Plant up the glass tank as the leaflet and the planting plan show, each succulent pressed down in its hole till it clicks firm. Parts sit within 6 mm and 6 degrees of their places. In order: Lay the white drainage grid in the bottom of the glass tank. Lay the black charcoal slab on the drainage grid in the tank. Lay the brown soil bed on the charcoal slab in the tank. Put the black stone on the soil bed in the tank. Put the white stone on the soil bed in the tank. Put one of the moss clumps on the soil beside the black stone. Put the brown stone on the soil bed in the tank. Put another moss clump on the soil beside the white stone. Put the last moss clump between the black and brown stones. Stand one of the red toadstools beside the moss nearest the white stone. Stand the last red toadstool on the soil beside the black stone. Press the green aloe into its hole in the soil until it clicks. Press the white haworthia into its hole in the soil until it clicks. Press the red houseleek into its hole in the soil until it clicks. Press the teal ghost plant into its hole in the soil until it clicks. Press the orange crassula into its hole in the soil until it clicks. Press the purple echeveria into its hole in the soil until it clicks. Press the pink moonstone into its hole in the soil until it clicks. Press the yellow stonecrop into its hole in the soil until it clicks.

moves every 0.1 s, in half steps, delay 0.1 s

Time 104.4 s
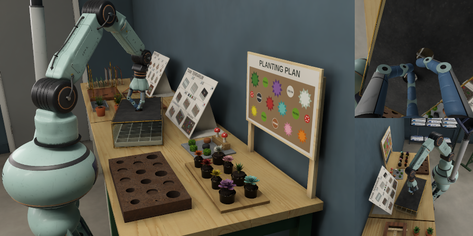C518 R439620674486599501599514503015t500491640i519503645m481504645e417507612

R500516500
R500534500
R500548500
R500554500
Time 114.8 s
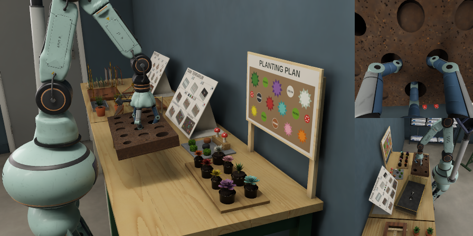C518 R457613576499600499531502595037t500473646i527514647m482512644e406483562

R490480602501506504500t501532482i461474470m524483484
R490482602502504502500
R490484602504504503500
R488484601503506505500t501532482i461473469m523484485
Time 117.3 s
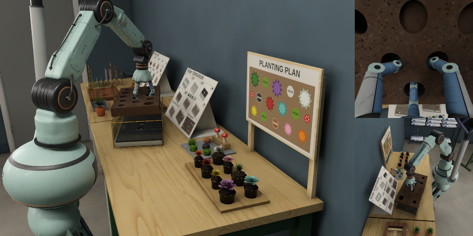C518 R445611674493600500547503588037t500473646i526515646m480511645e416503609

R502506500501500504500t501531482
R502506500t501531482i464470468m520488489
R500506500t501531482
R500506498500498502500t501531483m519488490
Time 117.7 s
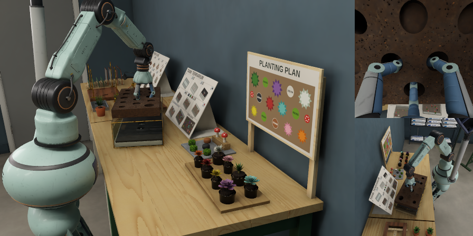C518 R446613675492600501547503588037t500473645i526515646m480511645e417504609

R500504498499498504500t502531483i464470469
R502504500t502531483
R502506500t502531483m518488490
R500506500t502531483
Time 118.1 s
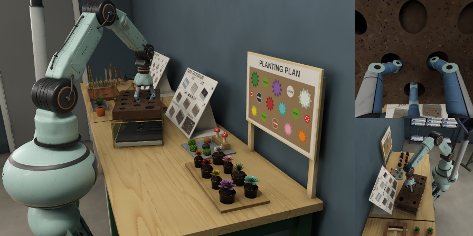C518 R446615675490600500546504589037t500473646i526515646m480511645e418506611

R498506498t502531483m518488491
R500506498t502531483m518489491
R500504498t502531483
Rt502531483
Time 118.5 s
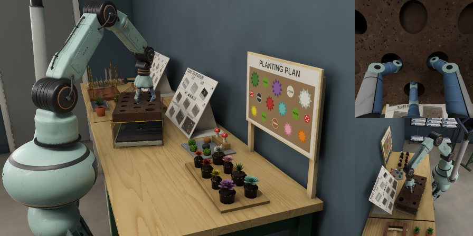C518 R446618675491600500546504589037t500473646i526515646m480511645e419507612

Rt502531483i465469469
Rt502531483m517489491
R500494500t502531483
R500498500t502530483
R500512500t502530483
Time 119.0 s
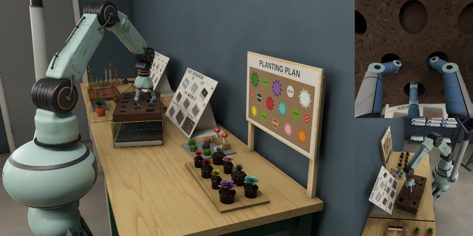C518 R446619675491600500546504589037t500473646i526515646m480511645e419507612

R500528500t502531483
R500540498t502531483m517490492
R500546498t502531483
R500550500t502531483
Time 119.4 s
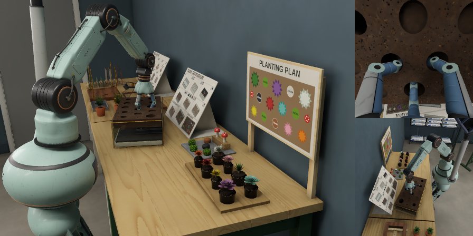C518 R446626675490600500546504589037t500473646i526515646m480511645e420510614

R500550500t502531483i466469469
R500538498t502531482
R500524498t502531483
R498516500t502531483
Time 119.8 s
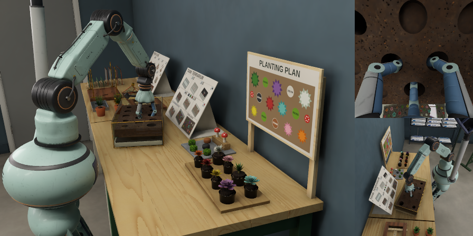C518 R446637675490600500546505589037t500473645i526515646m480511645e423516618

R500512500t502530483
Rt502530483
Rt502531483
Rt502531483
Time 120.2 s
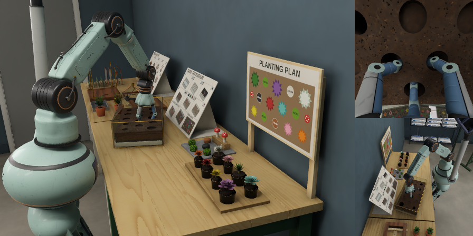C518 R446640675491600500546504589037t500473646i526514646m480511645e423518620

Rt502531483
R498500500502500500500t501523489i473476480m512493495
Rt500507498i492492497m504498499
R498500500500500500500t500499500i501501500m499501500
R496498499498500498500t500497500i503501500m497502500
R492496501499500494500t500495500i504502500m494503500
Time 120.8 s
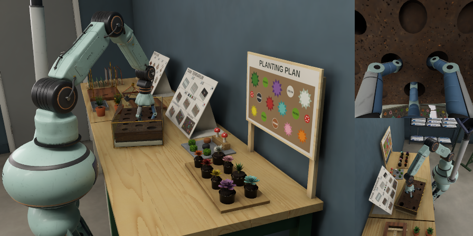C518 R446640675492600501546503589040t500472646i527515647m479512645e423517620

R490496500501500492500t500493500i505502500m491505501
R492494499501500492500t500493501i503502500m491505501
R494494499499500492500t500497501i501501500
R494496499499500492500i499500500m498502500
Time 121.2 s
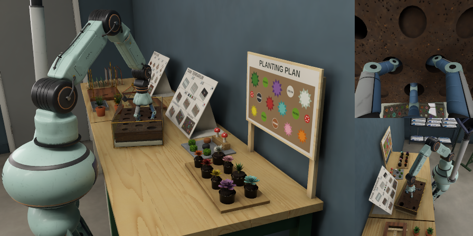C518 R444639675497600501546501589054t500465646i532518647m471516646e421515619

R496498501t500501500
Rm501500500
hold
hold
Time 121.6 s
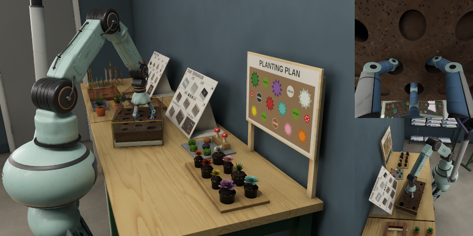C518 R444638675501600501546499589056t500464647i531518647m469518646e419514619

R500476500
R500452498t500501500i499499500
R505436495i499500500m501499500
R512430488500502500500
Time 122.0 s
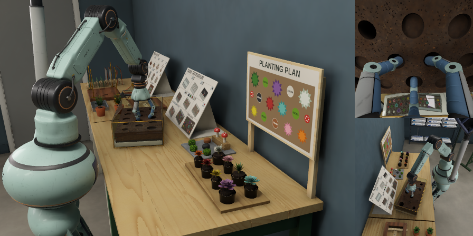C518 R444632674501600501546499589055t500465647i531517647m469518646e418511617

R533432471500504500500i499500500
R552440452498506500500t500501500i499499500
R566456440498506500500t500505499i495497499m505497499
R574472433500506500500t500502500i499499500m502499500
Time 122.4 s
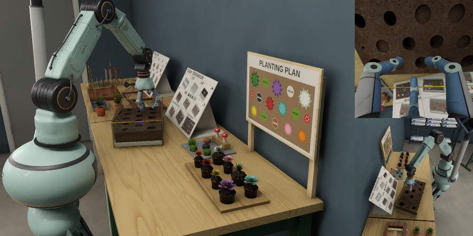C518 R452618667501600501549499587053t500466647i530517647m470517646e418504608

R576486429500506500500t500505499i494497499m505497499
R576494429498506500500t500500501i500499500m500500501
R578500430498506500500i501500500
R578504432t500500501i500500501m500500501
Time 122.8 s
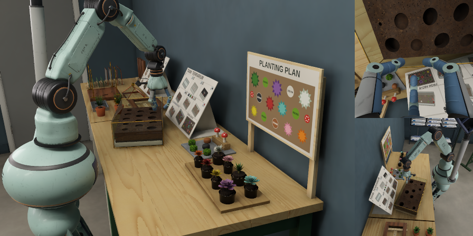C518 R469615652501600501553499585045t500469646i526515646m473515646e423501599

R576510431500504500500t500500499i500501501
R576514429498506500500t500502499
R576518429498506500500t500501500i499500500
R576520431500506498500t500500501i498499499m501499499
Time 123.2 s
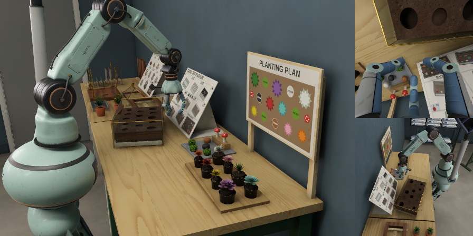C518 R485617636500600500556500583045t500470646i527516647m473515647e431503593

R574524431500506498500t500503499i494496498m506497498
R574524433498506498500t500501500i499499500m501499500
R574530431498506500500t500504499i496497499m505497499
R574534433500506500500t500500501i501500501m499501501
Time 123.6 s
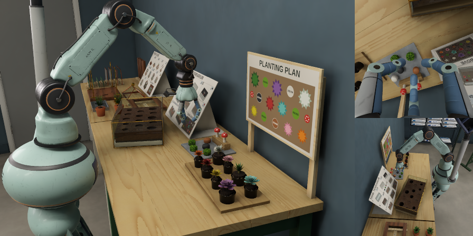C518 R502622622500600500559499580039t500472646i523514646m476514646e441507588

R571538437500506498500
R562540443498506498500t500501500i500500501m500500501
R545538459t500501500i501501500m499500500
R526534476500502498500
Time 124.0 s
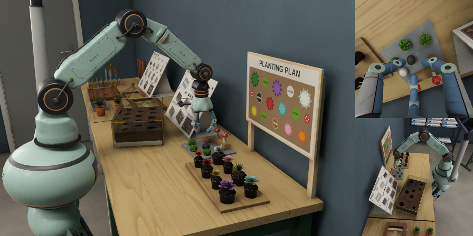C518 R516631609500600500563500578039t500472647i523513647m476514647e451516583

R512520490
hold
hold
hold
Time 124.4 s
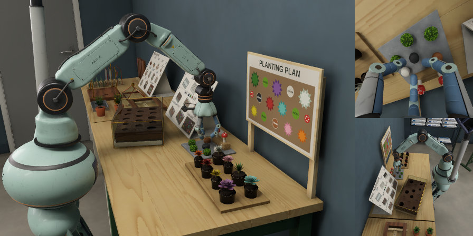C518 R519634607500600500563499578039t500473647i524514646m476514646e454520582

R502518502
R502538502
R502544500
R500540500
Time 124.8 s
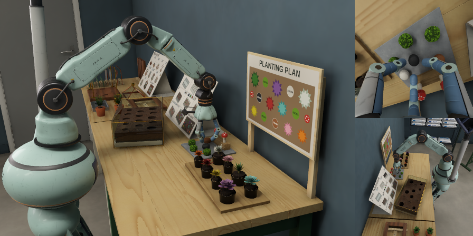C518 R519640607500600500563500578039t500473647i524514646m476514646e456522583

R500536500
R500530500
R502516500
R500506500
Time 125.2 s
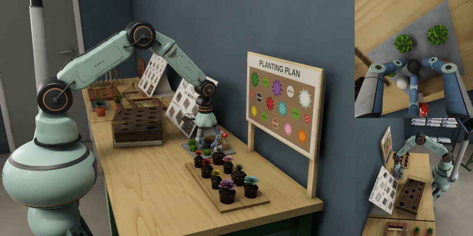C518 R519647607500600500563499578039t500473647i524514646m476514646e458526584

hold
Rt500506500i495497500m505498500
Rt500512500i490494500m510495500
Ri490494500m510495500
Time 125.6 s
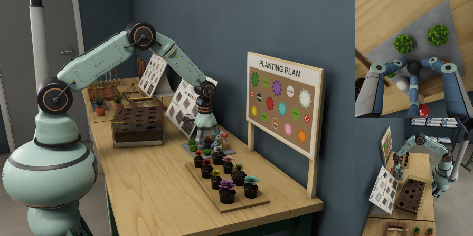C518 R519647607501600500563499578035t500476647i522513647m478513646e459527584

Rt500506500i496497500m504498500
Rt500503498i497498498m503498498
Rt500506496i492496495m507495495
Rt500509494i488493493m512493493
Rt500509495m511493494
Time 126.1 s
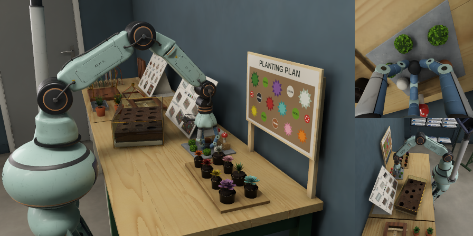C518 R519647607501600500563499578026t500480647i519511647m481511647e459527584

Rt500509496
Ri490494495
hold
hold
R500478500
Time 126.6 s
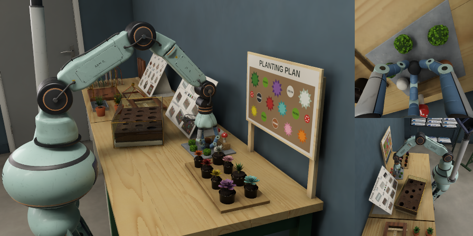C518 R519647607501600500563499578025t500481646i518511646m481511646e459527584

R497454504
R488434514
R475426528
R464428547
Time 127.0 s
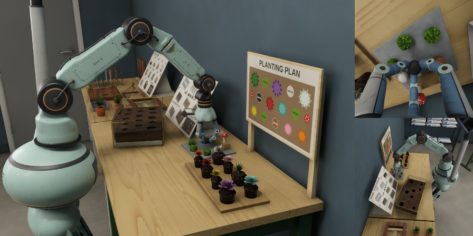C518 R518638608501600500563499577025t500481646i518511646m481511646e455521583

R452436561
R444446570
R440454573
R439462577
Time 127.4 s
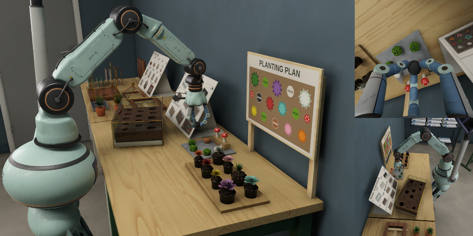C518 R508624620501600500563499577025t500481646i518511646m481511646e445512587

R439468577
R437474579
R437476579
R437480579
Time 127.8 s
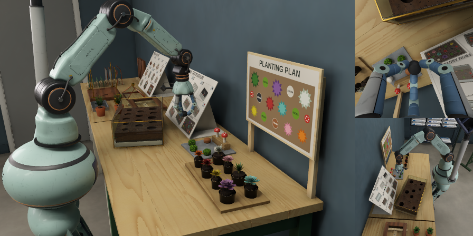C518 R494617637501600500563499577025t500481646i518511646m481511646e437507593

R434484581
R434486581
R434488581
R437492579
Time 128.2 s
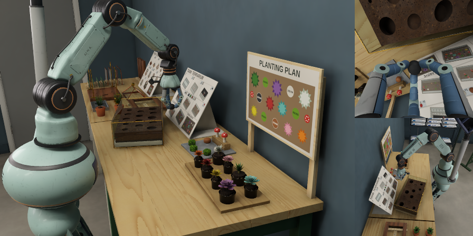C518 R480613654501600500563499577025t500481646i518511646m481511646e429506600

R434496581
R434498581
R434502581
R434504581
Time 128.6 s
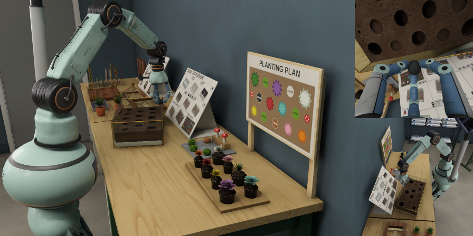C518 R466612672501600500563499577025t500481646i518511646m481511646e423508609

R434508581
R435514579
R437522579
R442532574
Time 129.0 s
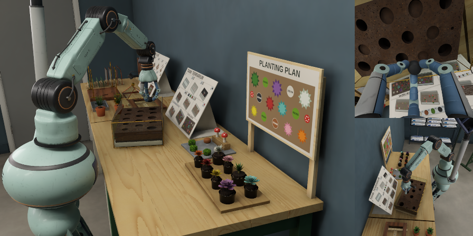C518 R451614689501600500563499577025t500481646i518511646m481511646e418513619

R449540565
R465544543
R480540521
R493524507
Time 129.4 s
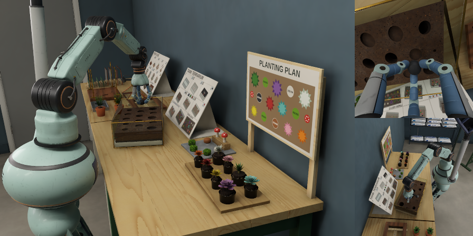C518 R440622703501600500563499577025t500481646i518511646m481511646e414523629

hold
R500500500
hold
R500502500
R500516500
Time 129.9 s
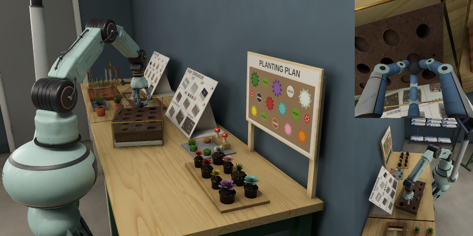C518 R439625704501600501563499577025t500481646i518511646m481511646e414524630

R500530500
R500532500
R500526500
R500514500
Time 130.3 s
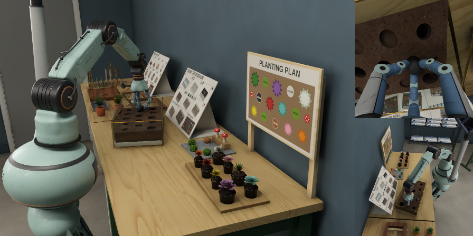C518 R439630704501600501563499577025t500481646i518511646m481511646e414527631

R500504500
hold
hold
Rt500504499i494497498m506497498
Rt500501500i499500500m501500500
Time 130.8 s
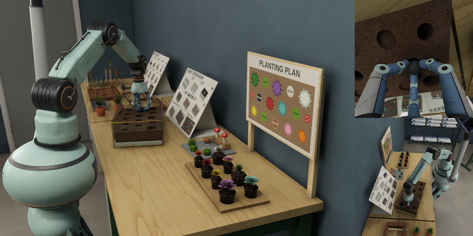C518 R439632704501600501563499577025t500481646i518511646m481511646e415528632

Rt500498500i502501500m498501500
Rt500496500i504502500m496502500
Rt500495499
Rt500495500
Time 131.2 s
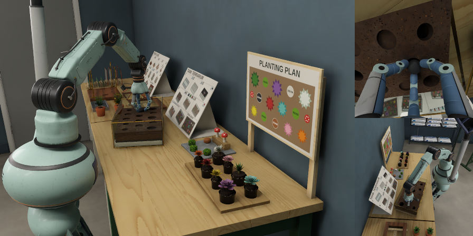C518 R439632704501600501563499577031t500478647i521512647m479512646e415528632

Ri502501500
hold
Rt500499500
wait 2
R500476500
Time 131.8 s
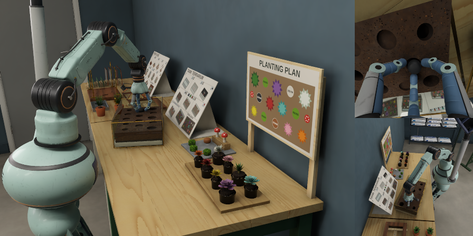C518 R439632704501600501563499577037t500473646i523513647m477513646e415528632

R505452495
R520440477
R538444453
R555458436498498500500
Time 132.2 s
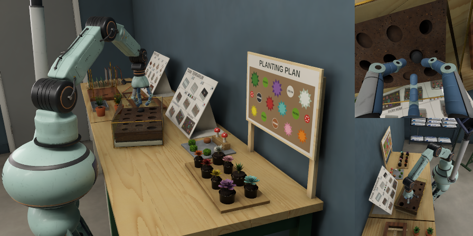C518 R442622700501600501563499578037t500473646i523513647m477513646e415523628

R567470424
R570482418498498502500
R571488414500498502500
R570492416500498500500
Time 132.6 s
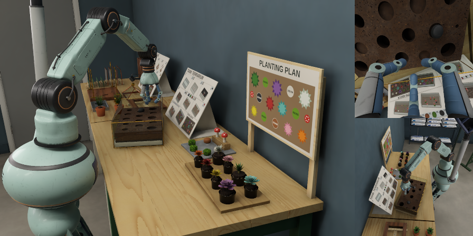C518 R456616684500600501562499578037t500473646i523513647m477513646e420513618

R572496416
R572500416498498500500
R572502416498496500500
R570504416
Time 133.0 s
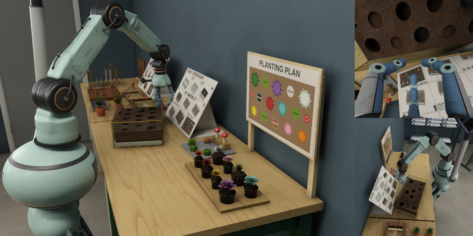C518 R472616665500600501561499580037t500473646i523513647m477513646e426509608

R570504416
R570506416498498498500
R570510416
R570512418500498500500
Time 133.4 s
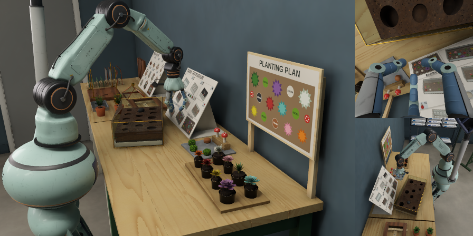C518 R488617647501600500559499581037t500473646i523513647m477513646e433507599

R570514418500498500500t500499500m499501500
R570514416498498500500
R570514416498498500500
R570518416
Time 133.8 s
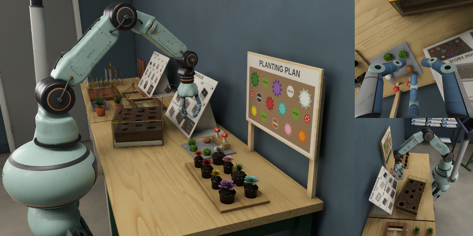C518 R503620629500600500558500582038t500473646i523513647m476514646e441509592

R570522418500498498500
R570524418500496498500
R568526420
R565534421
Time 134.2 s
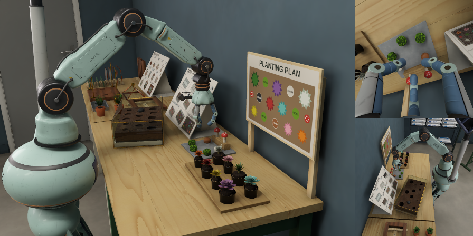C518 R518624611500600500556500583039t500472646i523513647m476514646e450515584

R560538429498498498500
R543538448
R525536470
R512522488
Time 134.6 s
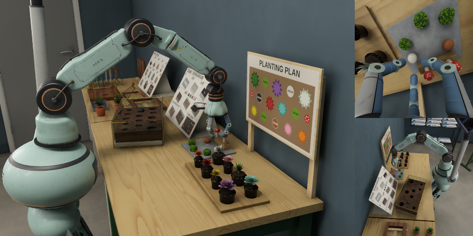C518 R530632598500600500555500583039t500472646i523513647m476514646e458523578

hold
R500500500
hold
R500504500
